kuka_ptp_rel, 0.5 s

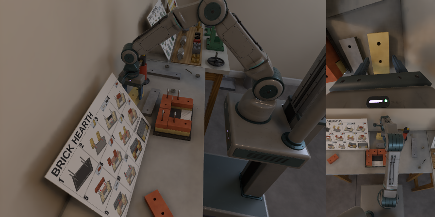R joints 5 43 10 88 -9 50 -74, 634 13 49, 0 -1 -100, 99 -14 0, 66. Torso joints 513. Base. Camera 397 753 683, 8 -73 -68, -98 -17 6

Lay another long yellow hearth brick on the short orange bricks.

PTP_REL {A1 0.01, A2 0.01, A3 0.00, A4 0.10, A5 -0.02, A6 -0.12, A7 0.04}
GRIP(26.2)
